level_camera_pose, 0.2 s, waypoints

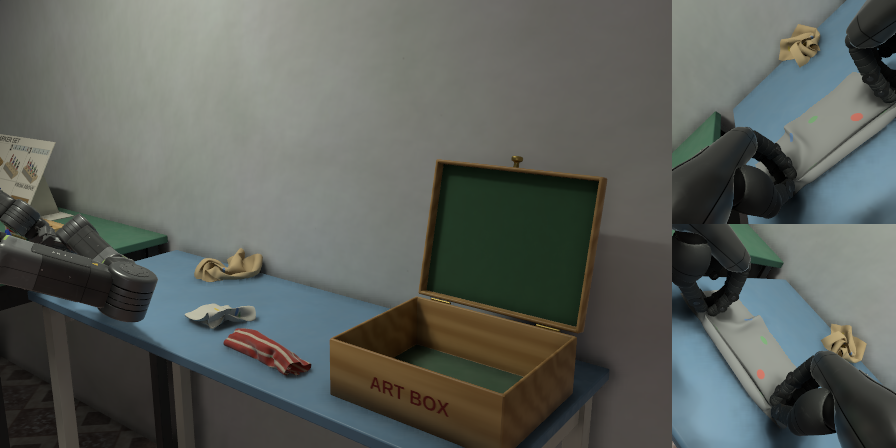R -555 593 1645, 3 100 7, 36 -7 93, 0, tips 16 41 125, 24 52 126, 4 46 125, -10 43 56, -22 41 51. L -684 592 1761, 5 100 5, -75 8 -66, 0, tips 15 -43 122, 24 -55 125, 7 -54 124, -10 -43 56, -22 -42 51. Base. Camera 615, 0 25 97, 100 1 0
R361648661503600507536493593000t500500500i500500500m500500500r500500500l500500500 L329648690505600505425508434000t500500500i500500500m500500500r500500500l500500500 B500500500

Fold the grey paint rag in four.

R362648662t499506497i499498498m502502499r500498506l500499503 L329648691505600505425507434000t500503501i499499500m499498500r500501503l501501503
